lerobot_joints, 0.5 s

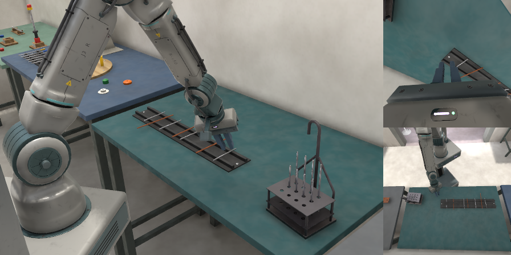R joints 40 30 1 123 60 6 75, 464 -305 912, 37 -19 -91, -7 97 -23, 13. Torso joints 547. Base. Camera -561 -548 1522, 84 28 -46, 28 -96 -7
{"j1.pos": 39.9, "j2.pos": 29.7, "j3.pos": 0.6, "j4.pos": 123.2, "j5.pos": 60.2, "j6.pos": 5.7, "j7.pos": 74.9, "grip.pos": 12, "t1.pos": 547.0, "forward.pos": 0.0, "left.pos": 0.0, "turn_left.pos": 0.0}

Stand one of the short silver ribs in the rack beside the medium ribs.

{"j1.pos": 15.3, "j2.pos": 37.1, "j3.pos": -16.9, "j4.pos": 118.7, "j5.pos": 70.8, "j6.pos": 8.9, "j7.pos": 111.8, "grip.pos": 12, "t1.pos": 547.1, "forward.pos": 0.0, "left.pos": 0.0, "turn_left.pos": 0.0}
